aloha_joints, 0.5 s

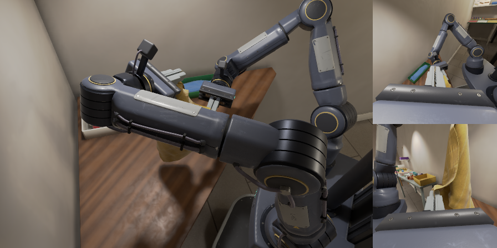R joints 21 38 32 108 55 62 -130, 407 21 271, -17 98 -8, 99 17 2, 2. L joints -22 23 -35 66 61 107 -109, 465 111 477, -13 -92 -37, -96 22 -20, 2. Torso joints 459. Base. Camera 233 518 889, 28 -56 -78, -87 -49 4
[-0.391, 0.410, -0.614, 1.155, 1.059, 1.873, -1.901, 0.02, 0.375, 0.661, 0.550, 1.880, 0.966, 1.082, -2.274, 0.02, 0.459, 0.000, 0.000, 0.000]

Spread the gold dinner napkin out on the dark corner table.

[-0.329, 0.371, -0.637, 1.272, 1.040, 1.857, -1.961, 0.05, 0.319, 0.484, 0.479, 1.753, 0.789, 1.030, -2.141, 0.03, 0.459, 0.000, 0.000, 0.000]
